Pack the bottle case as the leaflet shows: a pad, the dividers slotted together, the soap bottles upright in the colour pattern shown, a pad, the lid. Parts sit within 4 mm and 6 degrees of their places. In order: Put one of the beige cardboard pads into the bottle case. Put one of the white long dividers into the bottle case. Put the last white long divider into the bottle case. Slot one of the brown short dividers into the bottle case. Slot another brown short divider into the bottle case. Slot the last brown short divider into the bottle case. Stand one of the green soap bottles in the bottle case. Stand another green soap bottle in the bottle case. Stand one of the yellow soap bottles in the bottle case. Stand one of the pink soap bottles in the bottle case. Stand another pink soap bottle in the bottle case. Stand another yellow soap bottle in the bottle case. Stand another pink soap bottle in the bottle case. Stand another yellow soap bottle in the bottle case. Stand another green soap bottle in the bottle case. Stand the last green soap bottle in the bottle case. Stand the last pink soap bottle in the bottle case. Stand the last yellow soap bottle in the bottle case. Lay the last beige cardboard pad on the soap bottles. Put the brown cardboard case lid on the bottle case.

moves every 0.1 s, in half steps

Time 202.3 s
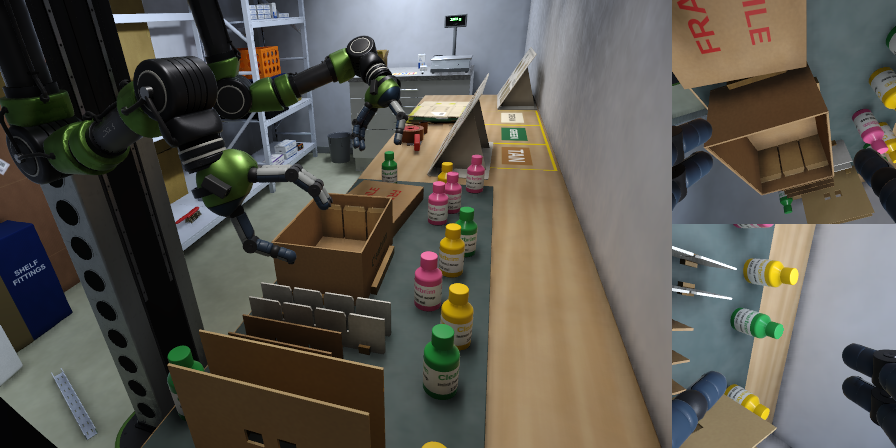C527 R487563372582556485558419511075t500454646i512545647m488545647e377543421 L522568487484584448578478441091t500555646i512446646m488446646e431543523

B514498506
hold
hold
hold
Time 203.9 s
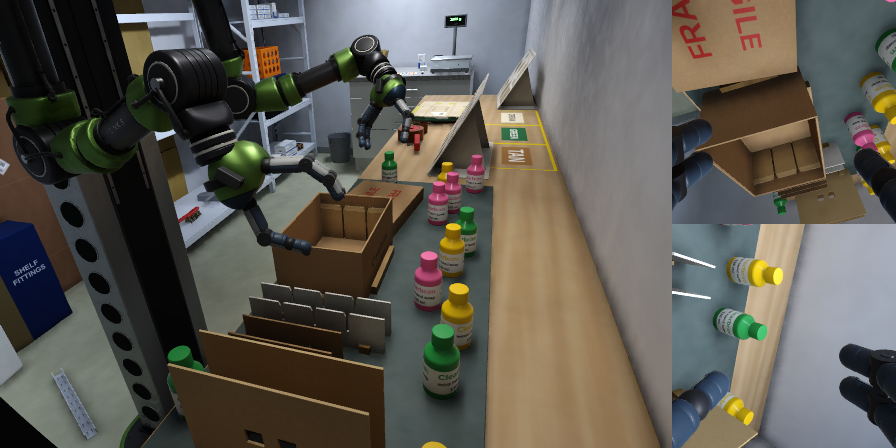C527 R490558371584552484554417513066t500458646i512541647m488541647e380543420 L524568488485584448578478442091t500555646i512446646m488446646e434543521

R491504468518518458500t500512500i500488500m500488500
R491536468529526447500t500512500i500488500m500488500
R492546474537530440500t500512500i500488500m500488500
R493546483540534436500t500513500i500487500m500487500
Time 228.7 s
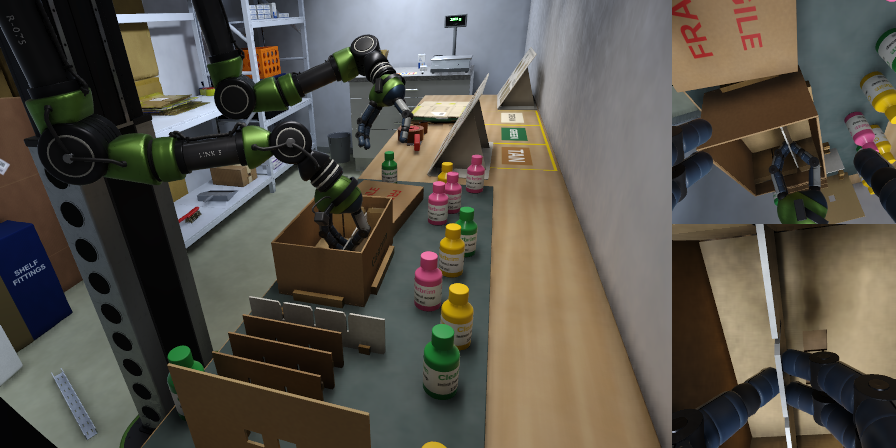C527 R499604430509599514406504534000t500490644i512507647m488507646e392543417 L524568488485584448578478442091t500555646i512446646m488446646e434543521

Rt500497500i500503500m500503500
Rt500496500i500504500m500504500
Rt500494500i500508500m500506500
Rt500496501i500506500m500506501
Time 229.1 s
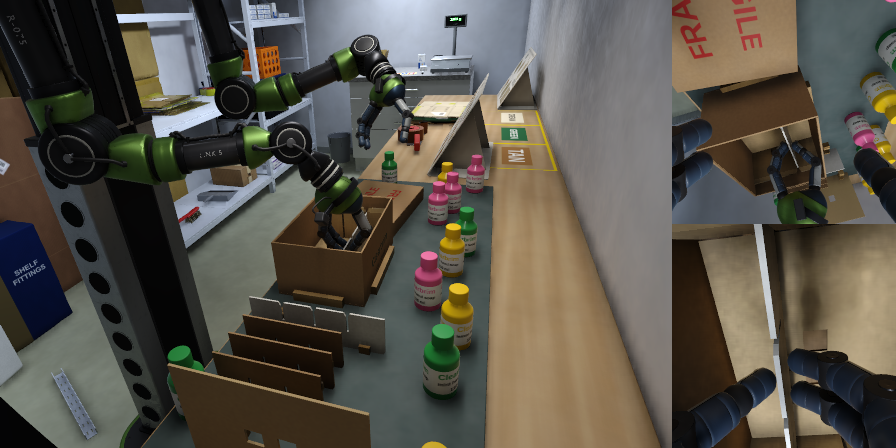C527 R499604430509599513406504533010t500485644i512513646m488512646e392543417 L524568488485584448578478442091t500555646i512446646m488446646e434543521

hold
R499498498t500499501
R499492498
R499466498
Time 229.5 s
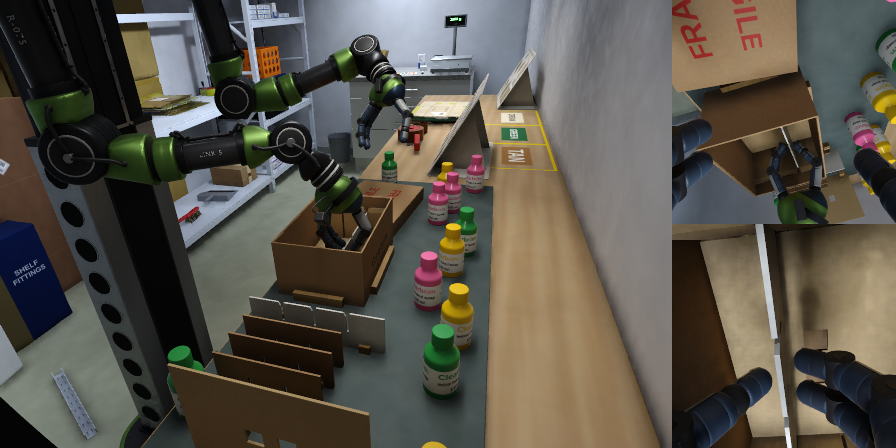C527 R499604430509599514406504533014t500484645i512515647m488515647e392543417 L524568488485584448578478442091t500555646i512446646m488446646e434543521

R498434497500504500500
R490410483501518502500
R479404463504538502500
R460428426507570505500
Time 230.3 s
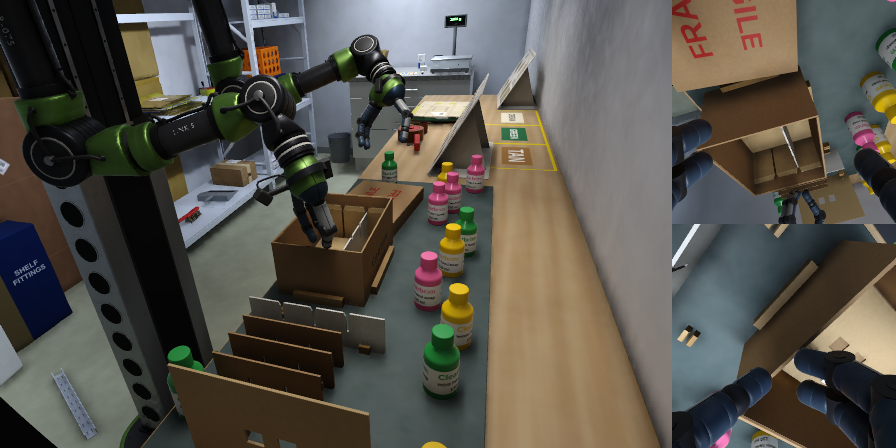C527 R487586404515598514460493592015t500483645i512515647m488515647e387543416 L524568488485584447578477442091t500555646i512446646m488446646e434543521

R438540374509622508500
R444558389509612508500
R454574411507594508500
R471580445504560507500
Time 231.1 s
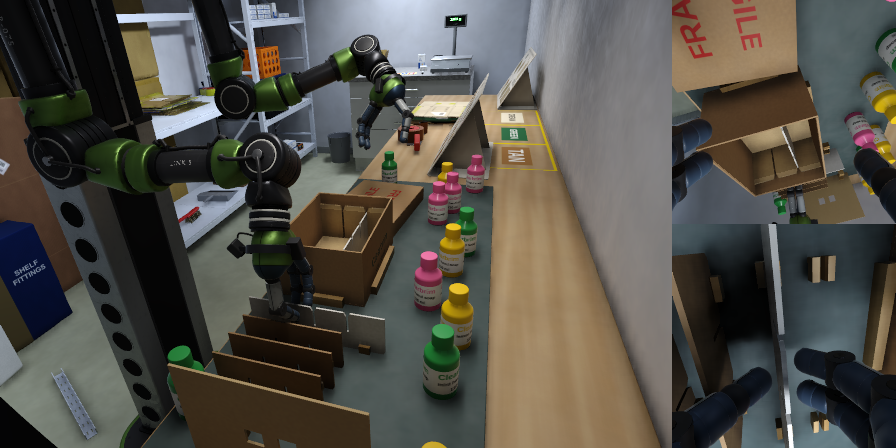C527 R478605384517598509531486594015t500483645i512515647m488515647e389543416 L524568488485584448578478442091t500555646i512446646m488446646e434543521

hold
hold
Rt500504500i500496500m500496500
Rt500505500i500495500m500495500
Rt500505500i500495500m500495500
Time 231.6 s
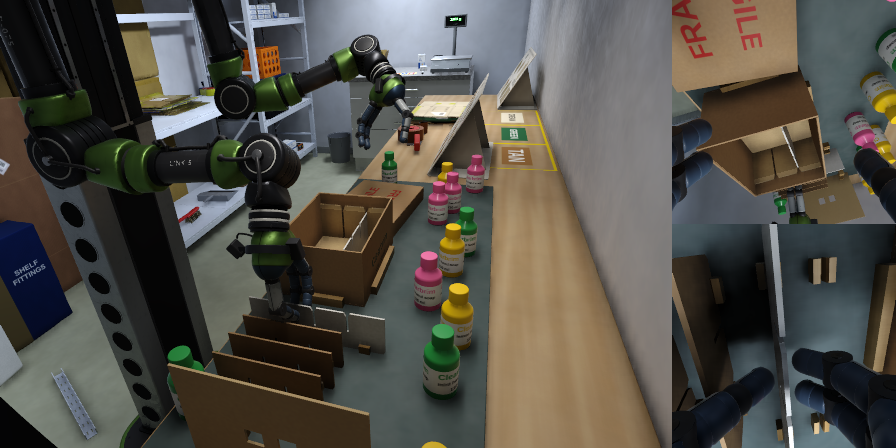C527 R477605384517598508531486594010t500486645i512513647m488513647e389543416 L524568488485584448578478442091t500555646i512446646m488446646e434543521

Rt500505500i500495500m500495500
Rt500505500i500495500m500495500
Rt500505500i500495500m500495500
R498494501t500501500i500499500m500499500
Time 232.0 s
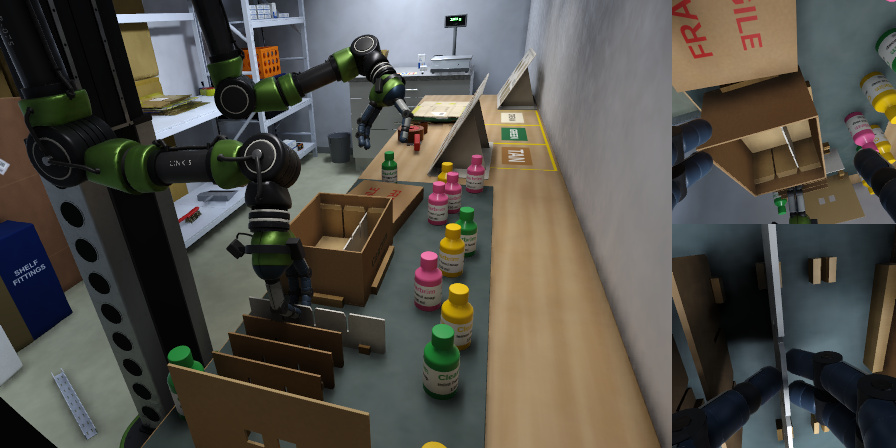C527 R478605384517598508531487594000t500491646i512508647m488508647e389543416 L524568488485584448578478442091t500555646i512446646m488446646e434543521

R500468500t500509496i500493497m500493497
R500438500t500517490i500487493m500487493
R500414500t500522487i500483491m500483491
R498404504500498500500
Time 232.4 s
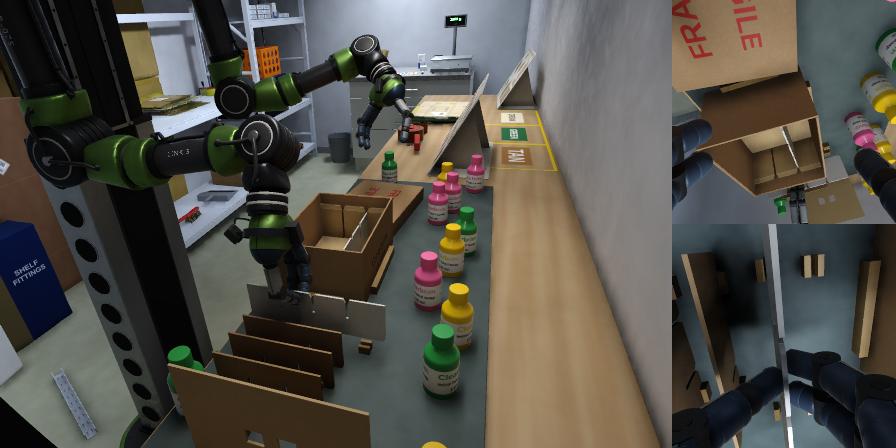C527 R478597384517598508531487594000t500493644i512507646m488507646e389543416 L524568488485584448578478442091t500555646i512446646m488446646e434543521

R499398519500482500500i500483491m500482491
R505396541500462500500
R510406579498432501500
R515420616500406500500
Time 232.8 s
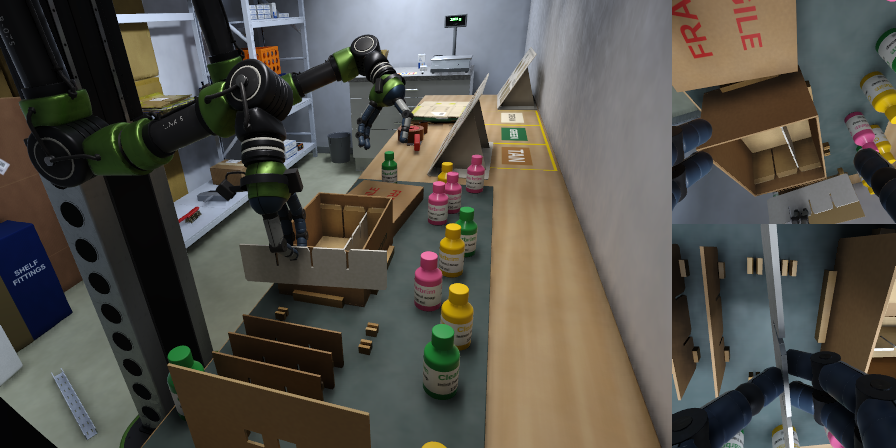C527 R478581389516598510517487598000t500493644i512507646m488507646e390543416 L524568488485584448578478442091t500555646i512446646m488446646e434543521

R518438641500388500500
R520452652500382500500
R521470654500384500500
R520488649503392501500
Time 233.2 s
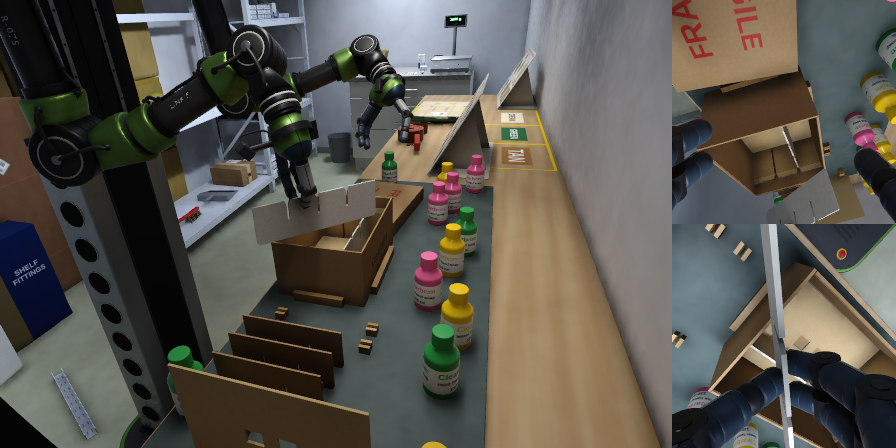C527 R482570416504598517446488583000t500493644i512507646m488507646e389543417 L524568488485584448578478442091t500555646i512446646m488446646e434543521

R516514622503412501500
R512534590504434500500
R505532550503460498500
R501518522
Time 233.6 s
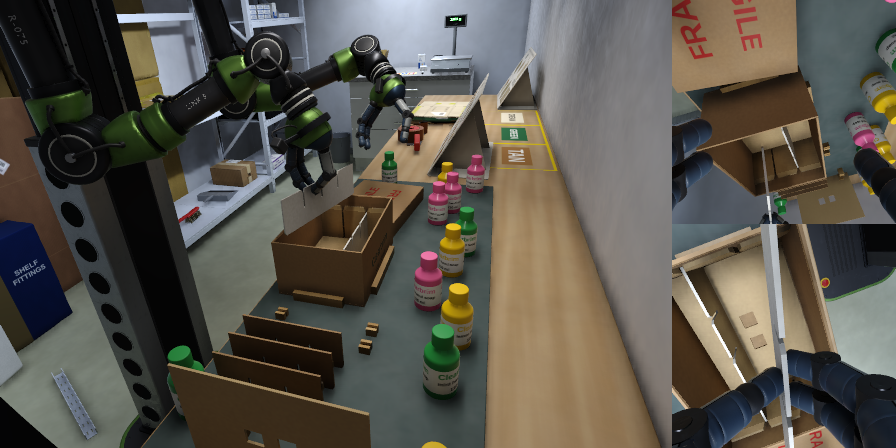C527 R484573433496598518417487554000t500493644i512507646m488507646e391543417 L524568488485584448578478442091t500555646i512446646m488446646e434543521

hold
hold
hold
hold
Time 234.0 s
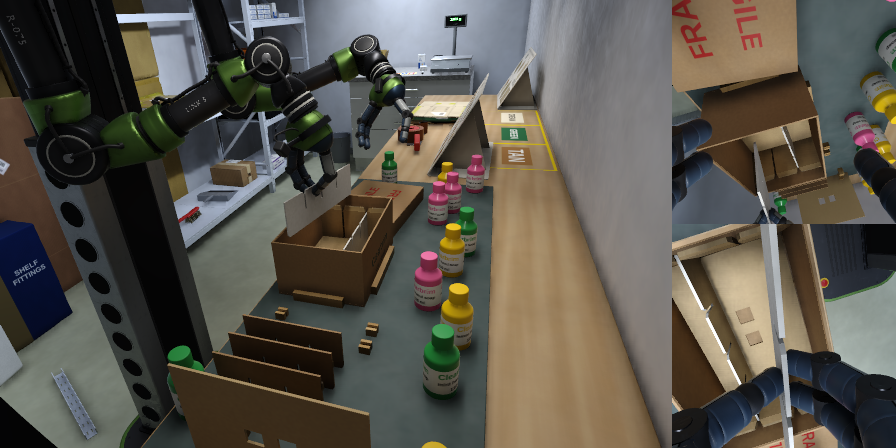C527 R484574435496598518414487550000t500493644i512507646m488507646e391543417 L524568488485584448578478442091t500555646i512446646m488446646e434543521

hold
R499506498
R500514496503502501500
R500522496
R498524497501498502500
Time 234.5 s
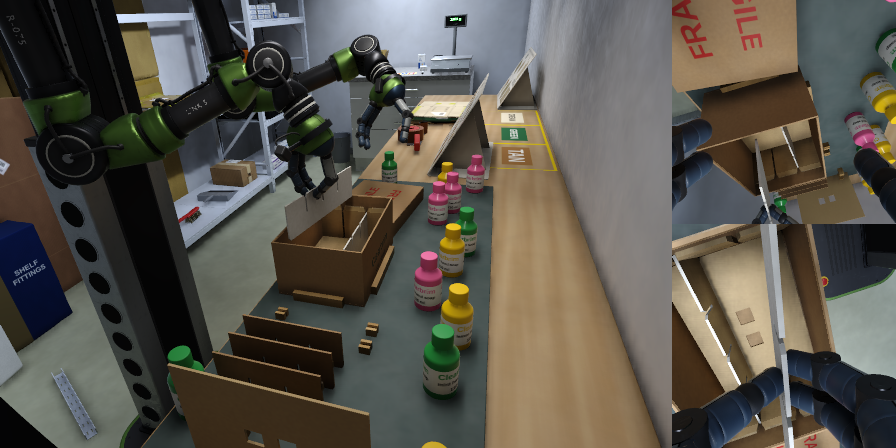C527 R485576435495598519414486550000t500493644i512507646m488507646e391543417 L524568488485584447578478442091t500555646i512446646m488446646e434543521

R501522497500488500500
R502520496500478500500
R504516495500470500500
R505514497500468500500
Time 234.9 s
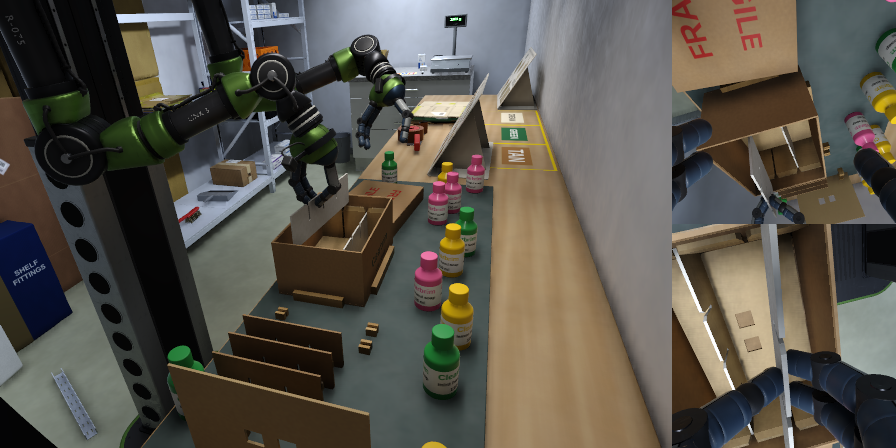C527 R485580434493598519410485540000t500493644i512507646m488507646e391543417 L524568488485584448578478442091t500555646i512446646m488446646e434543521

R503514498499478498500
R501516497
R499520498
R497528499
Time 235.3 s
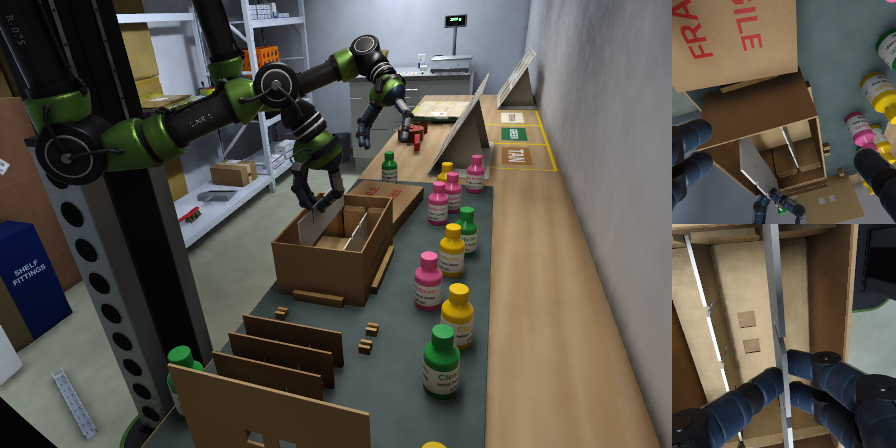C527 R486583434491598518406486532000t500493644i512507646m488507646e391543417 L524568488485584448578478442091t500555646i512446646m488446646e434543521

R497540499
R497552499
R497558499
R497562499
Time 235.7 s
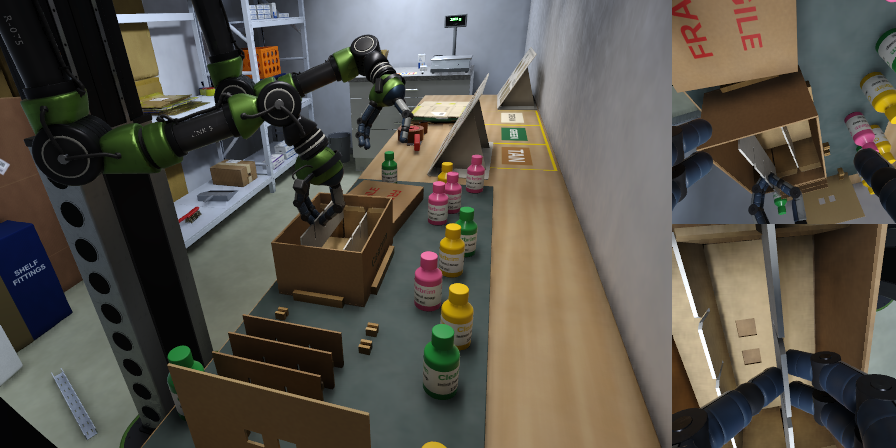C527 R486592434491598518406486532000t500493644i512507646m488507646e389543417 L524568488485584448578478442091t500555646i512446646m488446646e434543521

R497558499500498500500
R497552499
R497542499
R497532499
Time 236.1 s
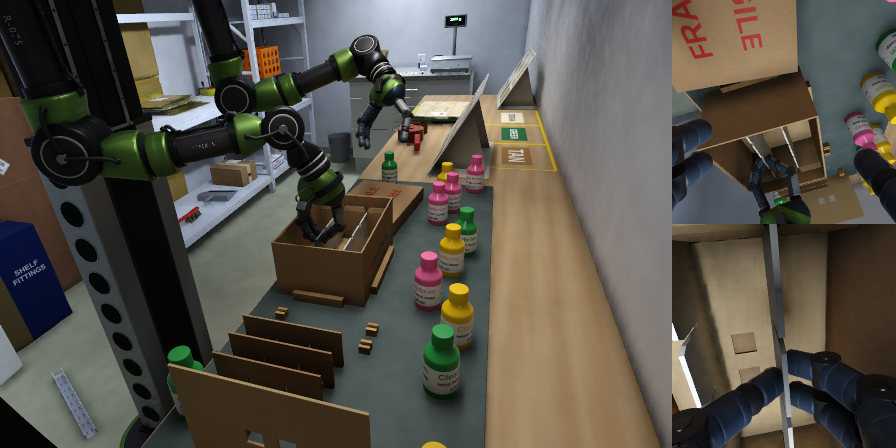C527 R486601434491598518406485531000t500493644i512507646m488507646e389543417 L524568488485584448578478442091t500555646i512446646m488446646e434543521

R497518499
hold
R497500499t500519489i500482491
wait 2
Rt500510495i500491496m500490496
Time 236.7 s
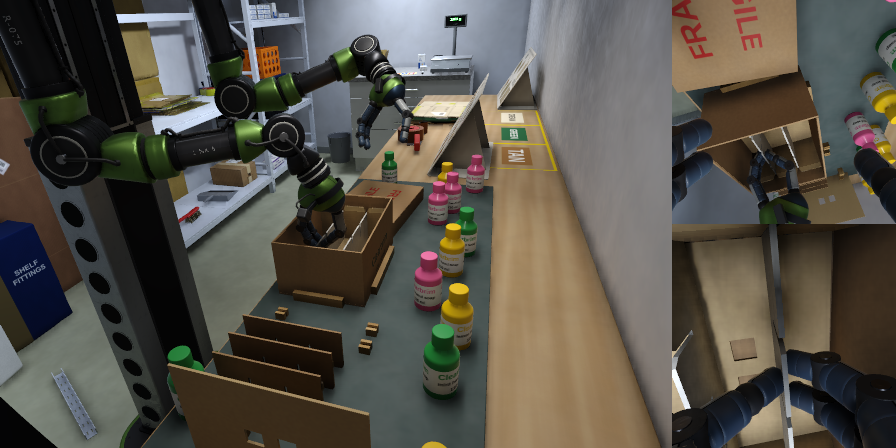C527 R486604434491598518406486531000t500492644i512507646m488507646e389543417 L524568488485584447578478442091t500555646i512446646m488446646e434543521

Rt500501500i500500501m500499500
Rt500499500i500502500m500502500
Rt500498500i500503500m500503500
Rt500497499i500503499m500504499
Rt500494500i500506500m500506500
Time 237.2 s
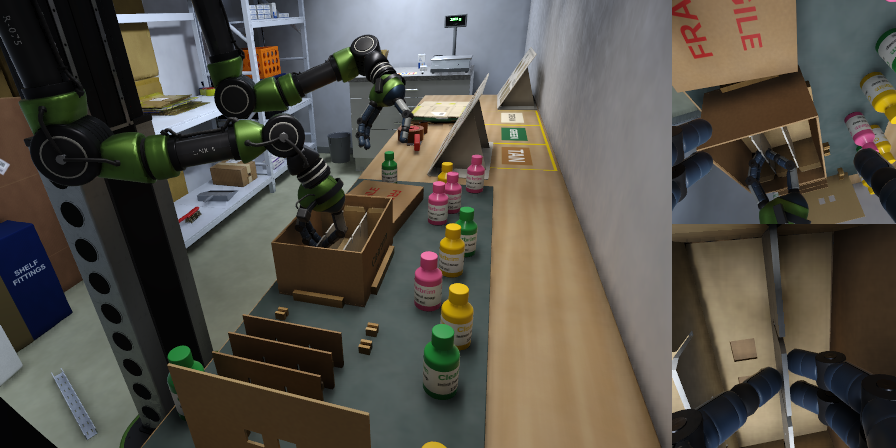C527 R486604434491598518406486531004t500489644i512510646m488511646e389543417 L524568488485584448578478442091t500555646i512446646m488446646e434543521

Rt500494500
Rt500495501
hold
hold
R497482499
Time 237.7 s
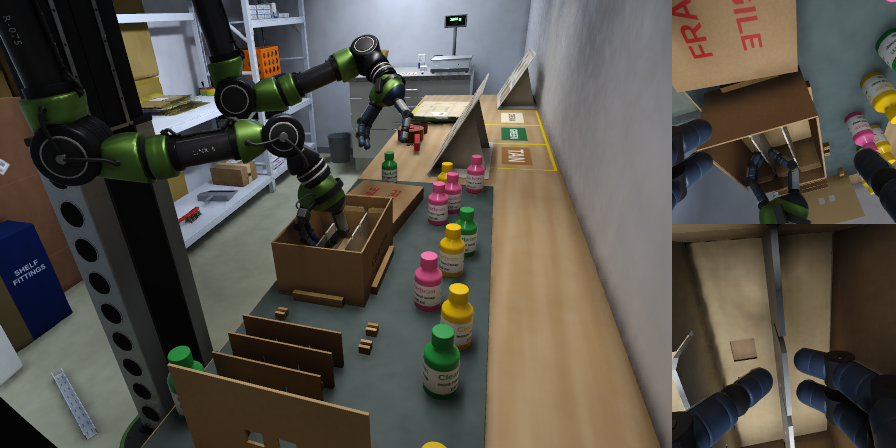C527 R486604434491598518406486531014t500484645i512515647m488515647e389543417 L524568488485584448578478442091t500555646i512446646m488446646e434543521

R497452499
R497422490501504497500
R494406473502508492500
R488416450507522489500
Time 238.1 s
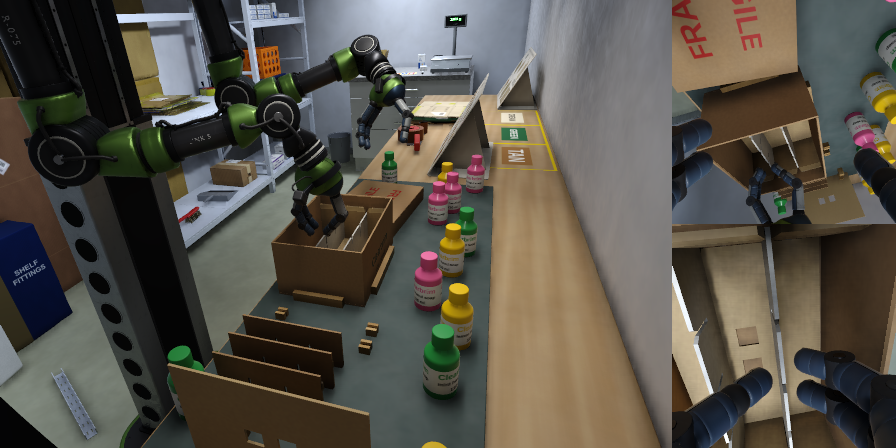C527 R486593432493598518406487533014t500484645i512515647m488515647e388543417 L524568488485584447578478442091t500555646i512446646m488446646e434543521

R484442427516542491500
R481470419529564498500
R484488431541580500500
R487496448549588502500
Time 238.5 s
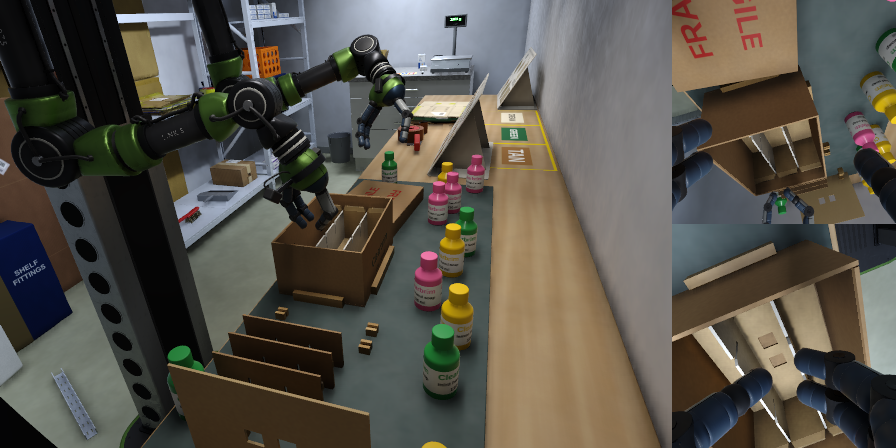C527 R484585420505594533422483560014t500484645i512515647m488515647e382543417 L524568488485584447578477442091t500555646i512446646m488446646e434543521

R488500459552592503500
R487502461553592504500
R488502463553592504500
R486504464553592504500
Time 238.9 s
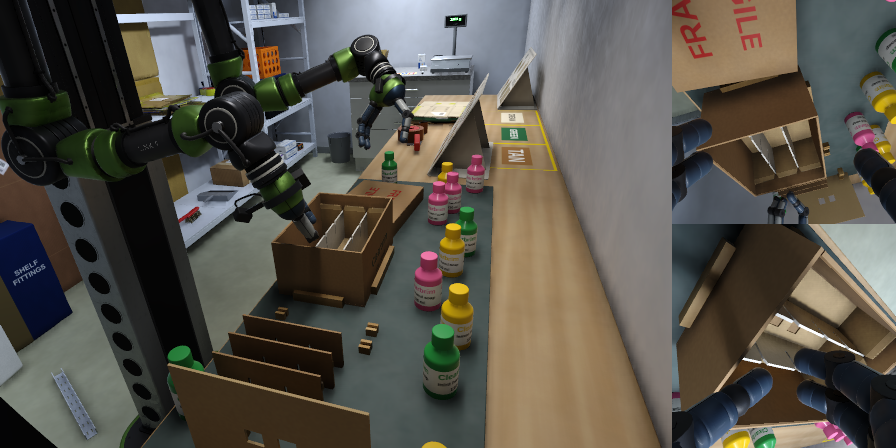C527 R483585413529580553464458583014t500484645i512515647m488515647e377543419 L524568488485584447578478442091t500555646i512446646m488446646e434543521

R487504466553594504500
R488504467553594504500
R489504469552594507500
R489504469553594509500
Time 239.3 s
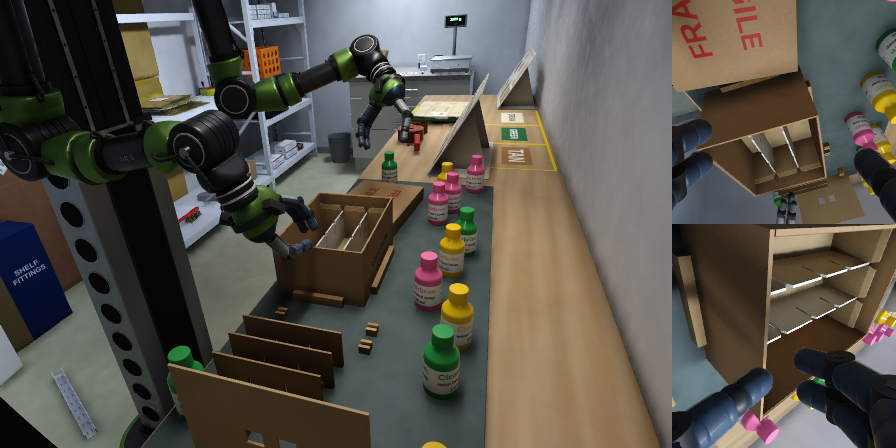C527 R481585407558563552512431571014t500484645i512515647m488515647e371542423 L524568488485584448578478442091t500555646i512446646m488446646e434543521

R489504469553594509500
R488504467553596509500
R489506469554596511500
R489506469554596513500
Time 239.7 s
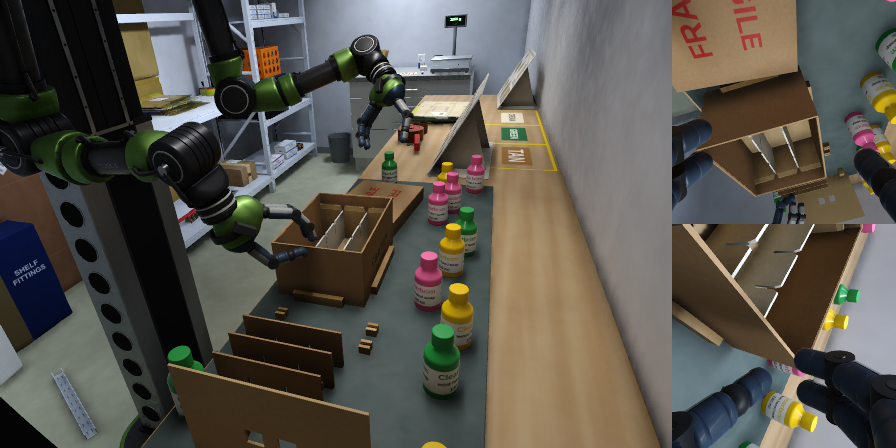C527 R480586401579553530546416528014t500484645i512515647m488515647e366540426 L524568488485584448578478442091t500555646i512446646m488446646e434543521

R491506468552594514500
R490506466553594516500
R492506465553596516500
R492506465552596519500
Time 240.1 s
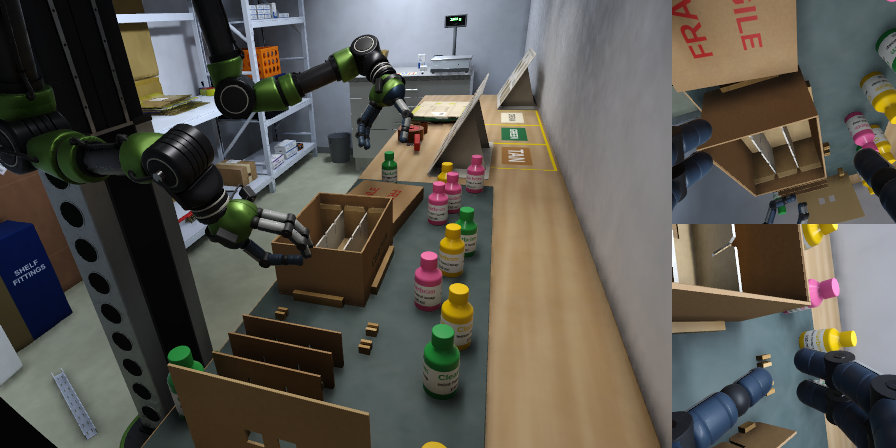C527 R479587395583556500553421470014t500484645i512515647m488515647e365540427 L524568488485584448578478442091t500555646i512446646m488446646e434543521

R494506465551594522500
R495506464552592523500
R494508462551592524500
R494508462552592526500
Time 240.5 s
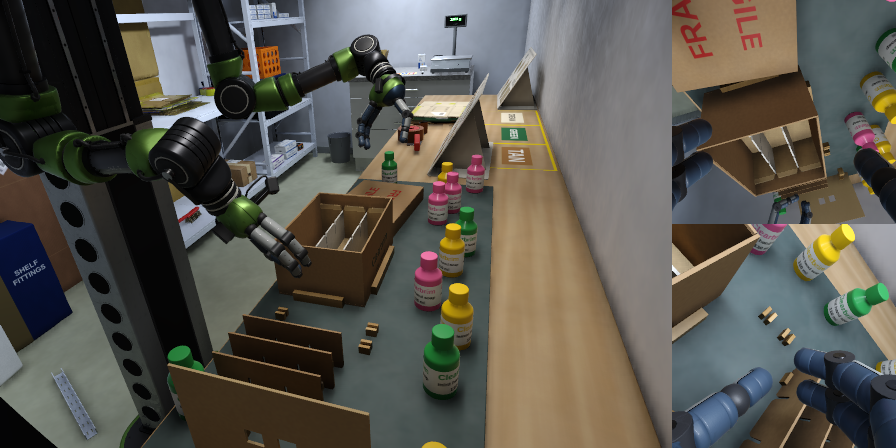C527 R478589388567571476531444423014t500484645i512515647m488515647e369541425 L524568488485584448578478442091t500555646i512446646m488446646e434543521

R495510459551590529500
R495512459550588531500
R496516456548586532500
R495526455544578533500
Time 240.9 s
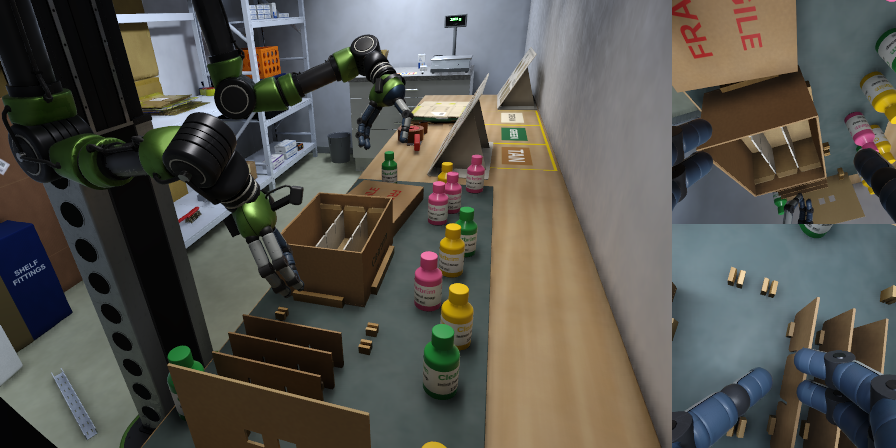C527 R477592381537589472490473404014t500484645i512515647m488515647e379543420 L524568488485584448578478442091t500555646i512446646m488446646e434543521

R495540450536562530500
R491556457524540523500
R494566473512520514500
R494558490
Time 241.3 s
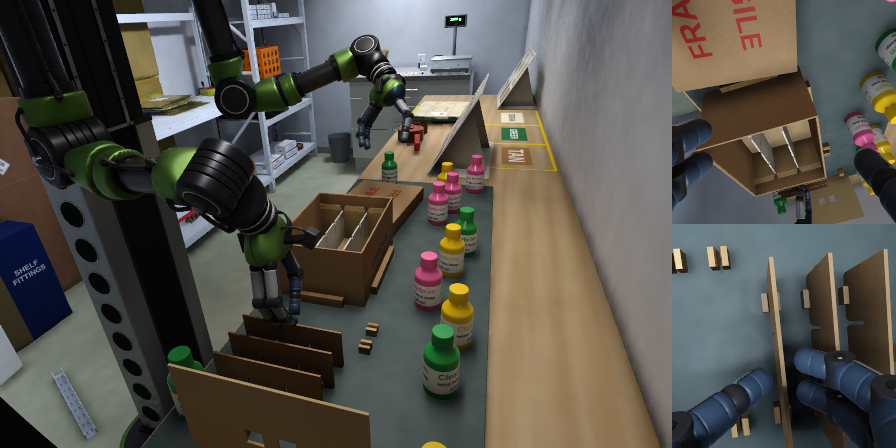C527 R476601373515597481465487407014t500484645i512515647m488515647e389543415 L524568488485584448578478442091t500555646i512446646m488446646e434543521

R497534499
hold
hold
hold
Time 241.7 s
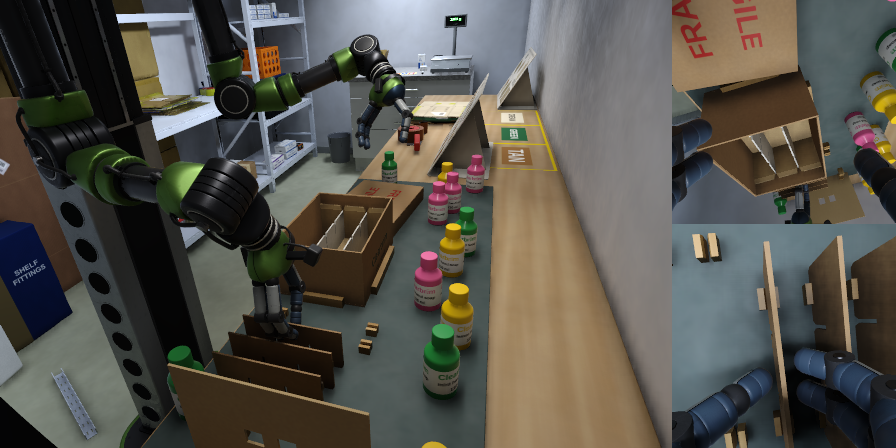C527 R476605373515597480465487407014t500484645i512515647m488515647e389543415 L524568488485584448578478442091t500555646i512446646m488446646e434543521

hold
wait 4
Rt500505500i500495500m500495500
hold
Ri500495500m500495500
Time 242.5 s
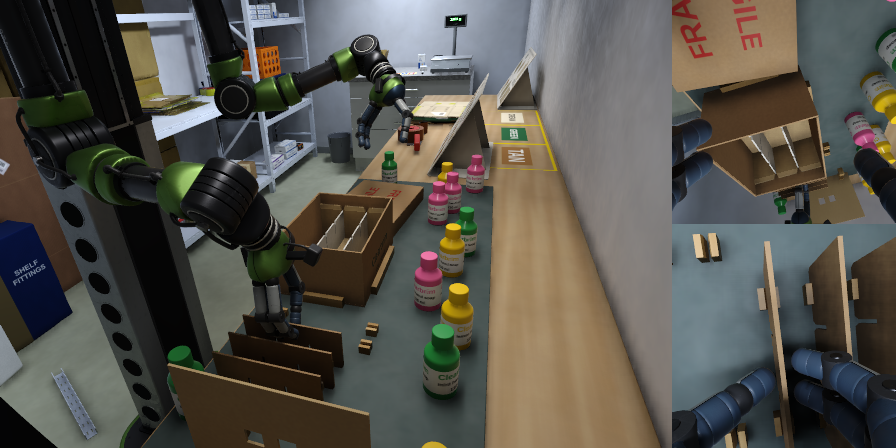C527 R476605373515597480465487407008t500487645i512512647m488512647e389543415 L524568488485584448578478442091t500555646i512446646m488446646e434543521

Rt500505500i500494500m500494500
Rt500505500i500495500m500494500
Ri500495500m500494500
R498484501t500503498i500497498m500497498
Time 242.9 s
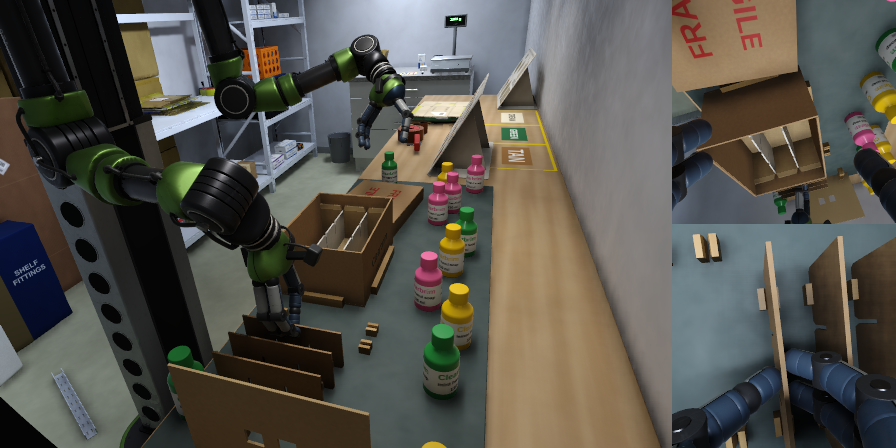C527 R476605373515597480465487407000t500491646i512508647m488508648e389543415 L524568488485584448578478442091t500555646i512446646m488446646e434543521

R498458501t500512494i500490495m500491495
R501426506500502500500t500520489i500485492m500485492
R504402519t500521487i500483491m500483491
R510394542500506500500t500521488
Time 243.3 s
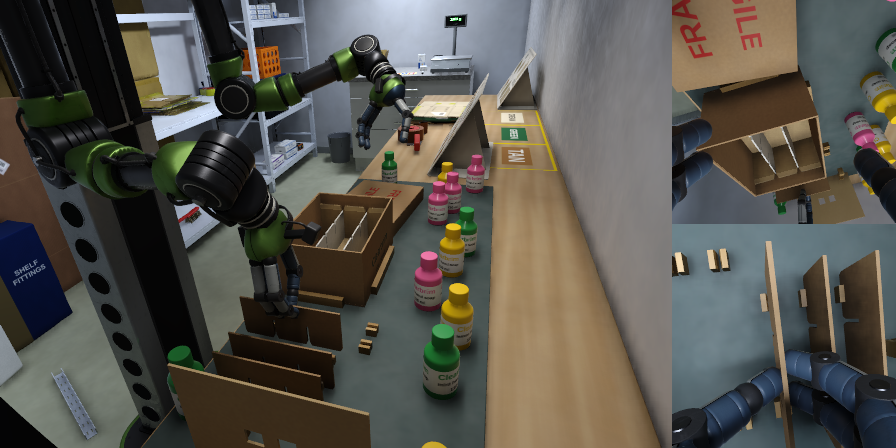C527 R476597374515597480464487408000t500492644i512507646m488507646e389543415 L524568488485584448578478442091t500555646i512446646m488446646e434543521

R521396573502508499500t500520489
R528408602502508499500m500483491
R533424619500508500500
R536442629500510500500
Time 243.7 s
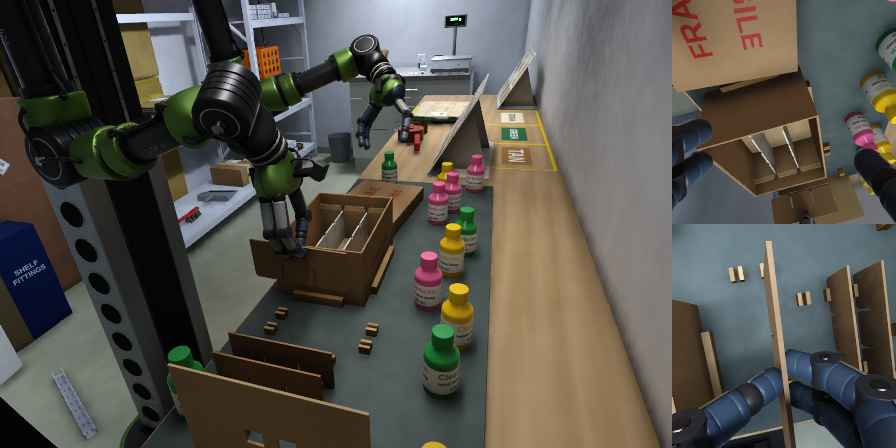C527 R480580387514597480460487409000t500493644i512507646m488507646e388543416 L524568488485584448578478442091t500555646i512446646m488446646e434543521

R540454636502510499500
R539464639502510499500
R540472640502510499500
R539482641502510499500
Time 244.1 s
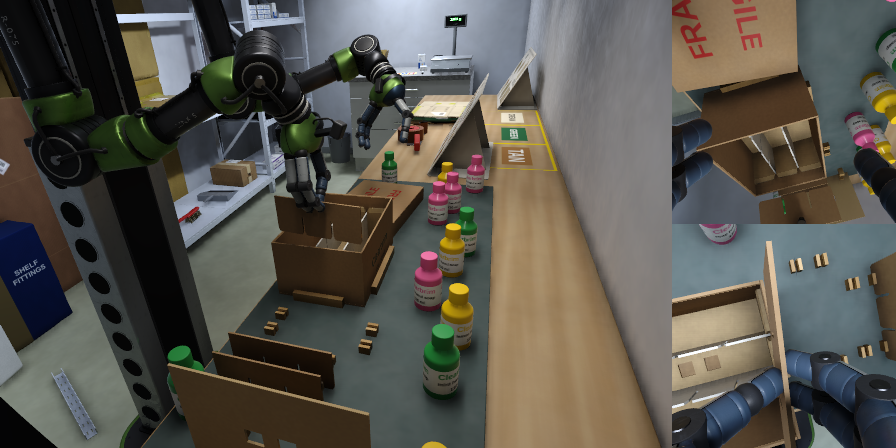C527 R488571414512597478454486412000t500493644i512507646m488507646e392543416 L524568488485584448578478442091t500555646i512446646m488446646e434543521

R540488643502510499500
R539496641502510499500
R537502635502508499500
R533512619503508498500
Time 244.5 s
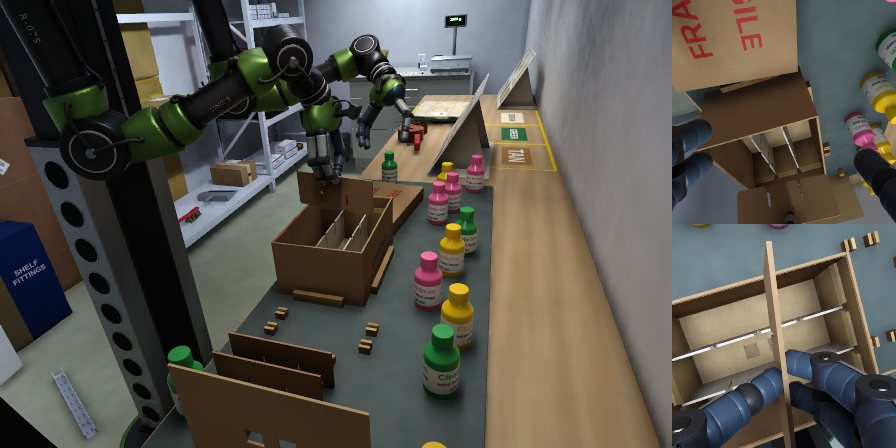C527 R496570439511597478449486415000t500493644i512507646m488507646e401542419 L524568488485584448578478442091t500555646i512446646m488446646e434543521

R526520595
R518522564502504499500
R506514531
hold
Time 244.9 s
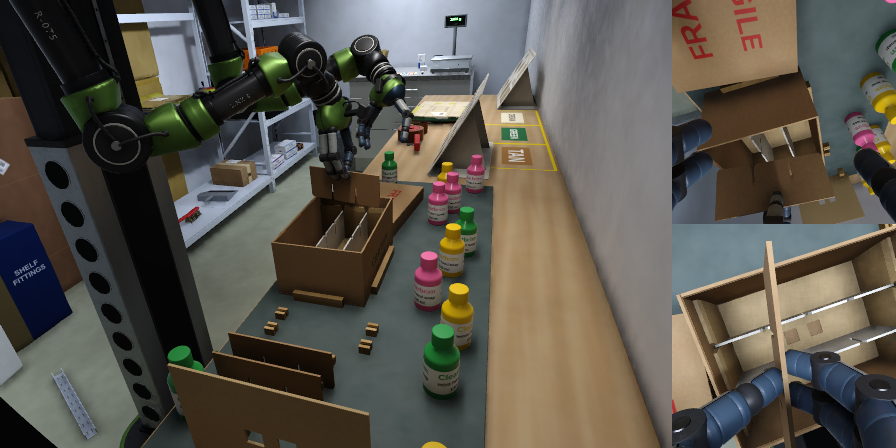C527 R500574452510597478446487417000t500493644i512507646m488507646e406541423 L524568488485584447578478442091t500555646i512446646m488446646e434543521

R497500499
hold
hold
hold
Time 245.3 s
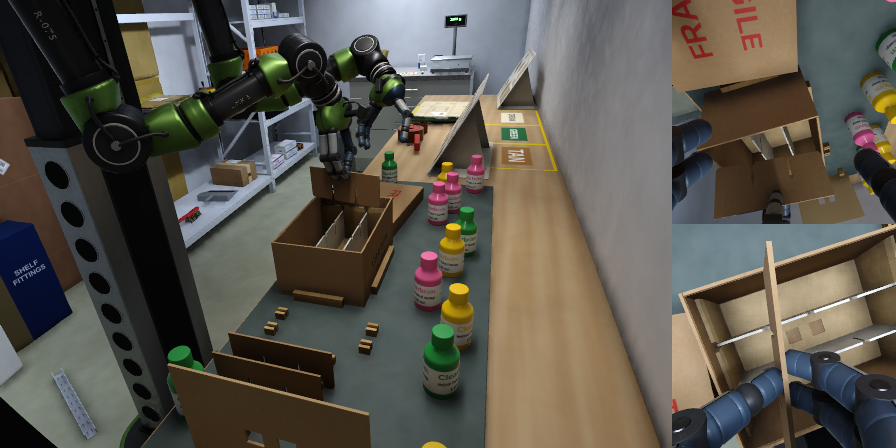C527 R500574452510597478446487417000t500493644i512507646m488507646e405541423 L524568488485584447578478442091t500555646i512446646m488446646e434543521

R500512500498498501500
R500524500497496502500
R499532498497494502500
R499532498498492501500
